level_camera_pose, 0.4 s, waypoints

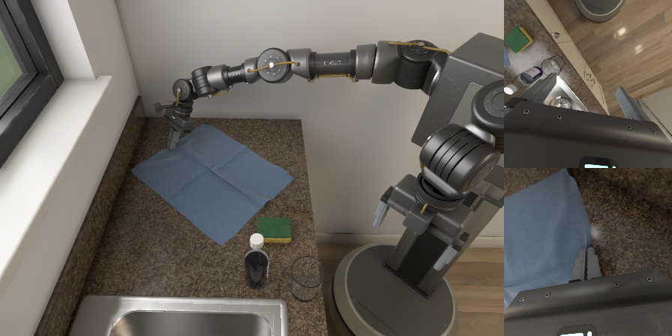R -279 834 925, -34 88 -33, -68 2 73, 2. L 286 542 348, 0 100 0, 69 0 -72, 110. Camera 850, 0 72 70, 100 -1 0
R430708481466588467432502573002 L571636337500600500569500428110

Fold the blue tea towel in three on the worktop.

R432706479467588467432502574000
